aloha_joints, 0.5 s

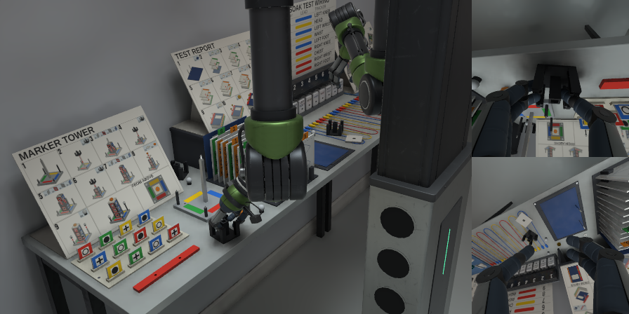R joints 44 -10 128 -29 -85 -114, 328 -514 265, 29 -11 -95, 34 94 0, 49, tips 0 -34 145, 12 33 146, -12 33 146. L joints -52 -18 91 -47 -86 -31, 347 82 28, 46 -9 -88, 21 98 0, 28, tips 0 22 145, 12 -22 146, -12 -23 146. Torso joints 845. Base. Camera -380 841 715, 60 -68 -43, -77 -64 -6
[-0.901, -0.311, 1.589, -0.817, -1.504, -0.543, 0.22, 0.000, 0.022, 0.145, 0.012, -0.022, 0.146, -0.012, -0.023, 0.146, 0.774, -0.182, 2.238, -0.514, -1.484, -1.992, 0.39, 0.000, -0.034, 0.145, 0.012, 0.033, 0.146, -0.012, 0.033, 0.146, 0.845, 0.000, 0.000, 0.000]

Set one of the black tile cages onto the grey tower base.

[-0.889, -0.318, 1.798, -0.814, -1.656, -0.680, 0.10, 0.000, 0.016, 0.143, 0.012, -0.017, 0.145, -0.012, -0.017, 0.145, 0.774, -0.182, 2.237, -0.513, -1.484, -1.992, 0.39, 0.000, -0.034, 0.145, 0.012, 0.032, 0.146, -0.012, 0.032, 0.146, 0.845, 0.000, 0.000, 0.000]
